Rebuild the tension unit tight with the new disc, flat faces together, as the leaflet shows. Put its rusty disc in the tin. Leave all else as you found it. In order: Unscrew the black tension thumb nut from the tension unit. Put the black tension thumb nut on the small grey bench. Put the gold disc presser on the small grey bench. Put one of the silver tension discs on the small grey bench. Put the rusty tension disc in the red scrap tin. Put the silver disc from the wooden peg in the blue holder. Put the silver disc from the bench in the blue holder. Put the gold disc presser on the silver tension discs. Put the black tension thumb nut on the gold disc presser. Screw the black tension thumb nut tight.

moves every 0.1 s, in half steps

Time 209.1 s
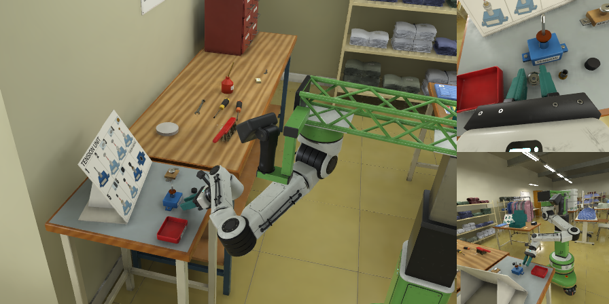C533 R461785595423558527533500594028e509733497

R502520499
R500510500
R500508500500500500518
hold
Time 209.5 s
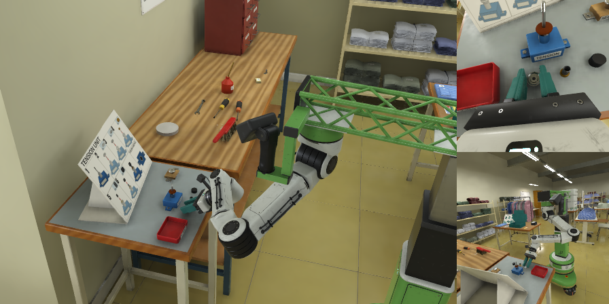C533 R461789595423558527533500595028e510735497

R500500500
hold
hold
hold
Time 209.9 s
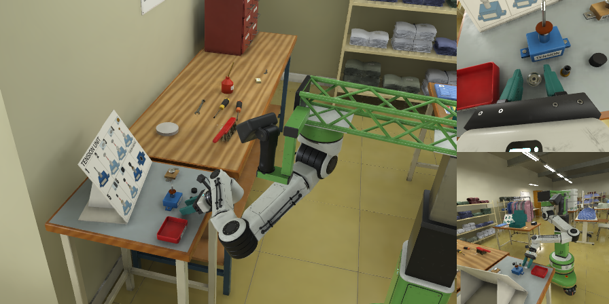C533 R461789594423558527533500595046e510735497

hold
hold
R497470503500502500500
R492438510500504500500
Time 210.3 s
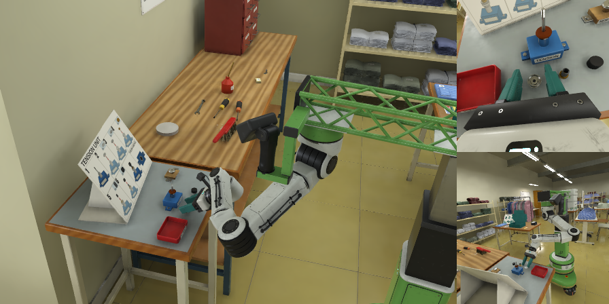C533 R460785595423558528534500594046e509734497

R477424522500504500500
R463428535500504500500
R454444543500504500500
R450462545500504500500e464478541
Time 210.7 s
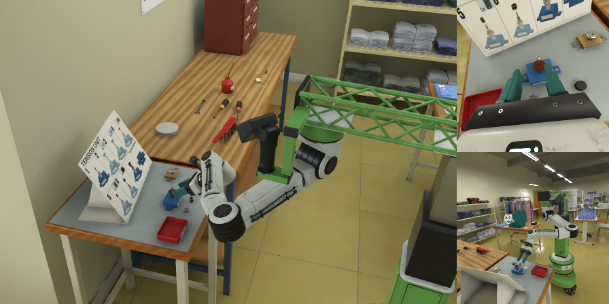C533 R452771603424558530536500593046e501724502

R455482541500504500500e472490535
R467494533500504500500e480494527
R482500517e490498516
Re498502505
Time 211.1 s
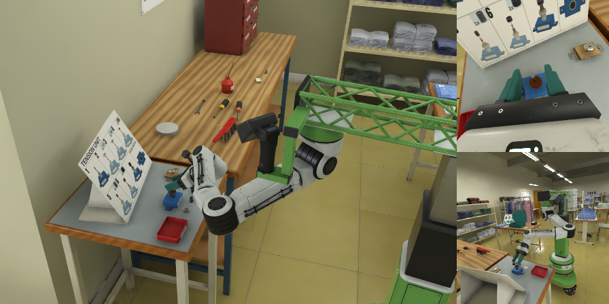C533 R446770608425558531538500592046e496722508

hold
hold
R500508500500500500493
R503518501
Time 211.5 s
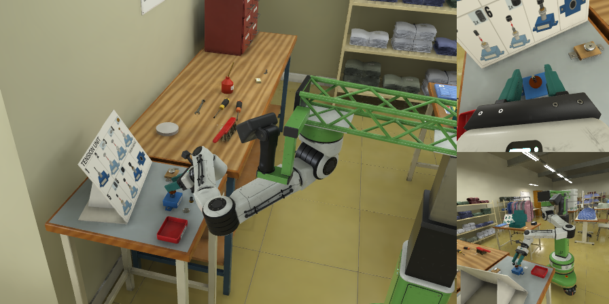C533 R446771608425558531538500592046e497723508

R503524501
R502524499
R499518498
R500510500
